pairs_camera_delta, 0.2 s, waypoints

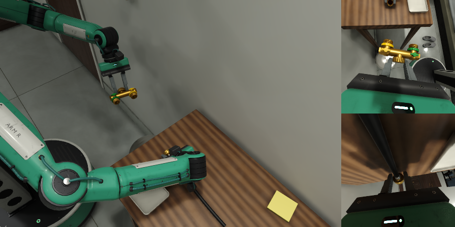R -7 155 985, -38 -2 92, -83 44 -34, 30. L -201 -97 1060, 20 91 38, -91 31 -27, 33. Camera 891, 0 -62 -78

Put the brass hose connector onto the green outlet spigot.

R: position x=+0 y=-52 z=-65 rotation rx=+0.0 ry=-0.3 rz=-0.1 grip=-13 | L: position x=-5 y=-11 z=+9 rotation rx=-0.2 ry=+0.1 rz=-0.1 grip=-15
